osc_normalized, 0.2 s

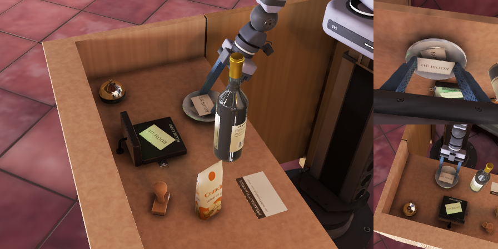R 493 -141 786, 47 -15 -87, 30 95 0, 82. Camera 1130 620 1593, -43 -60 -67, -81 58 1

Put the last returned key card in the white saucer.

[0.001, 0.000, -0.006, 0.000, 0.000, 0.000, -0.40]
